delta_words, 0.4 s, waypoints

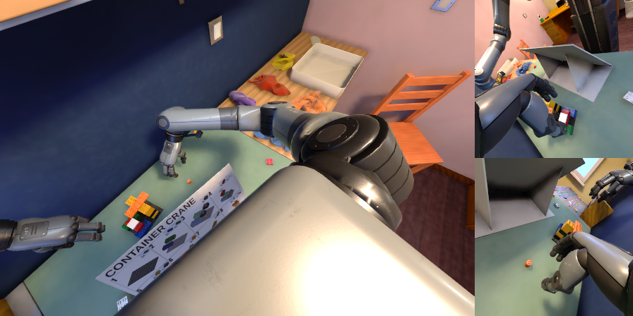R -248 644 334, -1 100 0, -44 -1 -90, 50, tips 17 13 124, 27 80 125, 6 80 125, -13 40 66. L -426 521 46, -1 100 1, -94 -1 -33, 58, tips 17 -10 124, 27 -83 124, 6 -85 125, -13 -40 67. Base. Camera 737, 0 86 51, 100 0 0

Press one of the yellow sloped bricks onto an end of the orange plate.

R right 0 open 1t500500500i500500500m500500500r500500500 L left 3 down 2 near 103 cw 6 close 2t500500500i500500500m500503500r500500500 B500500500
